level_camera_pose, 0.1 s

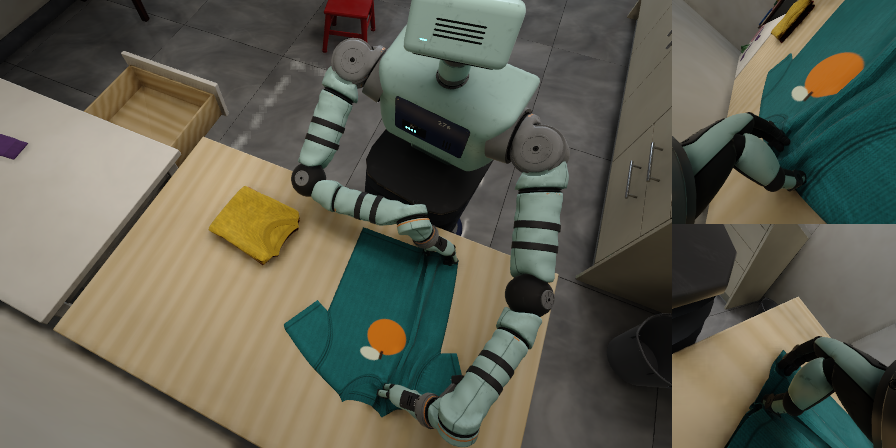R 261 981 390, 0 100 -1, 94 0 -35, 39, tips 13 13 104, 18 65 105, 3 64 105. L 127 981 38, -1 100 0, 94 1 -34, 39, tips 12 -13 104, 17 -65 105, 3 -65 105. Base. Camera 995, -2 89 45, 100 2 0
R565745347500600499594500465039t500500500i500500500m500500500 L532745259499600500594501466039t500500500i500500500m500500500 B500500500

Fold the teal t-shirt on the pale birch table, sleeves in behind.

R565746347500600500594500465028t501511499i500495500m500498500 L532746259500600500594500466033t501492500i500504500
